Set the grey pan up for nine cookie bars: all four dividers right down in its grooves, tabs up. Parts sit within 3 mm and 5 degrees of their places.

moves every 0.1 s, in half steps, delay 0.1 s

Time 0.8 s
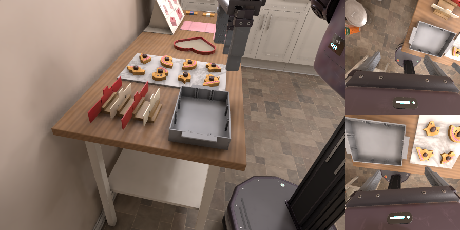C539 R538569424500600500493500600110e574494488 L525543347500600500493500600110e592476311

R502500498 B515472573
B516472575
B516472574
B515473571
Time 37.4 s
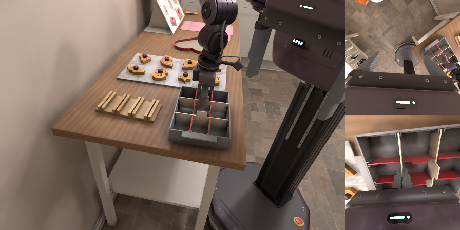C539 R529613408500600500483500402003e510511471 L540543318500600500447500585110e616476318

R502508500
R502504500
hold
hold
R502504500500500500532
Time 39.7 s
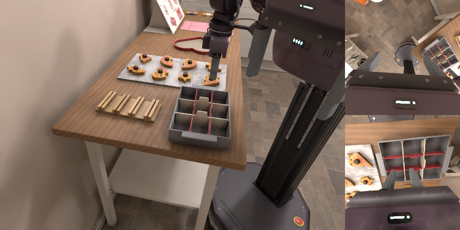C539 R536583408500600500483500402035e521495479 L540543318500600500447500585110e616476318

R518486502
hold
R502500500
hold
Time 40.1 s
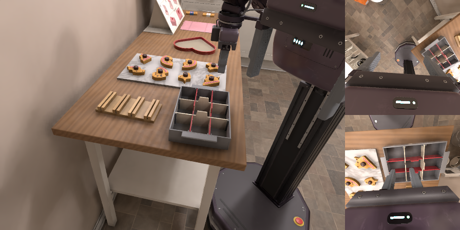C539 R539580409500600500483500402035e522494480 L540543318500600500447500585110e616476318

hold
hold
hold
hold
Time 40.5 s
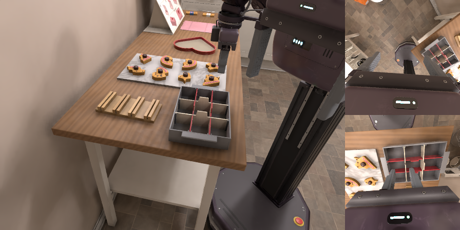C539 R539580409500600500483500402035e521494480 L540543318500600500447500585110e616476318

hold
hold
hold
hold
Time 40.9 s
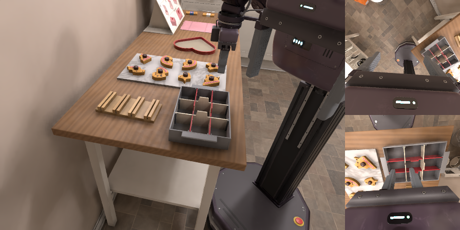C539 R539580409500600500483500402035e521494480 L540543318500600500447500585110e616476318

hold
hold
hold
hold
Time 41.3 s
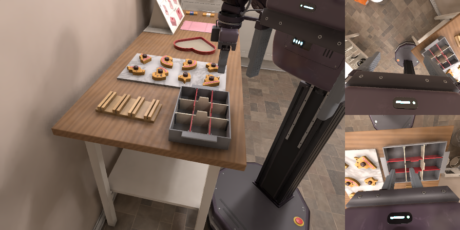C539 R539580409500600500483500402035e521494480 L540543318500600500447500585110e616476318

done
